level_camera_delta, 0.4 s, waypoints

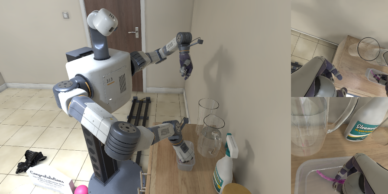R 186 769 627, -3 95 30, 71 23 -67, 0, tips 16 36 124, 17 54 125, 7 45 63, -10 43 56, -22 42 51. L 219 457 956, -36 59 -72, -56 -76 -34, 10, tips 15 -29 124, 16 -64 125, 6 -44 74, -10 -40 66, -21 -39 60. Base. Camera 1591, -1 53 85, 100 2 0

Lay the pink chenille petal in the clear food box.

R500500500501500500505t500495500i500505500m500500500r500500500l500500500 L500500500i500500500m500500501r500499499l500500499 B500500500
